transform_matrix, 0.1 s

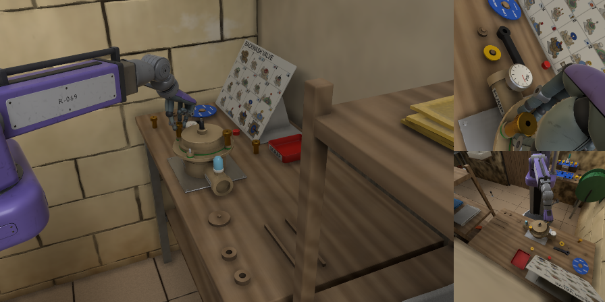R 600 227 145, -10 -3 -99, 92 39 -10, 19, tips 14 29 121, 24 63 123, 6 63 122, -8 28 65, -17 31 57. Base. Camera 89 -831 694, 48 73 -49, 83 -56 -4
matrix: -0.388 0.916 -0.100 0.600 0.922 0.387 -0.031 0.227 0.010 -0.104 -0.995 0.145; gripper: 0.019; thumb: 0.014 0.029 0.121; index: 0.024 0.063 0.123; middle: 0.006 0.063 0.122; ring: -0.008 0.028 0.065; little: -0.017 0.031 0.057
base: 0.000 0.000 0.000

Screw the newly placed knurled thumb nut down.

matrix: 0.133 0.987 -0.094 0.600 0.991 -0.132 0.009 0.227 -0.004 -0.094 -0.996 0.145; gripper: 0.004; thumb: 0.017 0.044 0.116; index: 0.022 0.055 0.121; middle: 0.006 0.054 0.119; ring: -0.008 0.028 0.063; little: -0.017 0.031 0.058
